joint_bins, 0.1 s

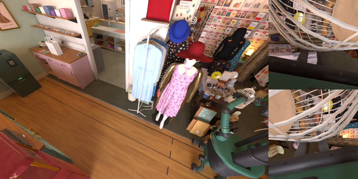R joints 37 22 60 73 143 -35 -70, 708 -137 624, 87 11 -48, 47 8 88, 22. L joints 41 40 95 76 94 -59 -41, 694 114 624, 88 -1 -48, -48 3 -88, 23. Torso joints 370. Base. Camera -933 1144 1675, 66 26 -70, 42 -91 5

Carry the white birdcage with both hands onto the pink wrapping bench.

127 128 128 127 128 128 128 52 128 128 128 128 128 128 128 51 128 128 128 128
